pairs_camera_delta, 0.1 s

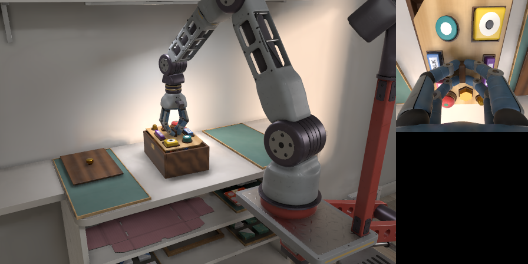R -90 -5 1370, -1 94 35, -91 14 -38, 5, tips 18 -10 146, 18 11 146, -18 11 146, -18 -10 146. Base. Camera 601, 0 -94 -35

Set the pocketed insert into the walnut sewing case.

position x=+1 y=+4 z=+1 rotation rx=-0.4 ry=-0.6 rz=+0.3 grip=-5 thumb thumb_x=+0 thumb_y=+28 thumb_z=-18 index index_x=+0 index_y=-40 index_z=-28 middle middle_x=+0 middle_y=-39 middle_z=-28 ring ring_x=+0 ring_y=+40 ring_z=-27
